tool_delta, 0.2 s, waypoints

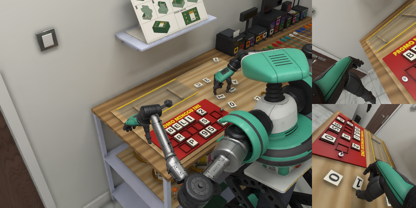R 306 1005 1368, -1 100 0, -96 -1 -28, 34, tips 15 13 124, 15 80 125, 6 43 74, -10 40 66, -22 39 60. L -107 917 965, 0 100 -1, 64 -1 -77, 96, tips 15 12 123, 21 -106 124, 4 -106 125, -13 -107 122, -28 -104 102. Base. Camera 1898, -3 62 79, 100 5 0

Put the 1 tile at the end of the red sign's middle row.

R499499505501500500501t500500500i500501500m500500500l500500500 L500500500 B500500500
